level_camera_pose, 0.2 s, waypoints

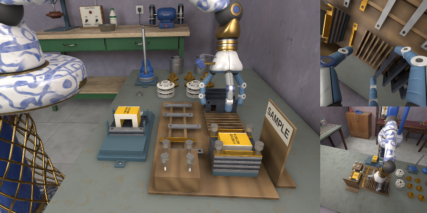R 180 286 553, -3 96 -28, 8 28 96, 108, tips 0 -61 147, 54 31 146, -55 30 147. Base. Camera 355, -2 47 88, 100 3 0
R545572388497596472508528596108t500500500i500500500m500500500 B500500500

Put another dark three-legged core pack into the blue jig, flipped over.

R545572389498596473508527596105t500499501i495498501m504499501
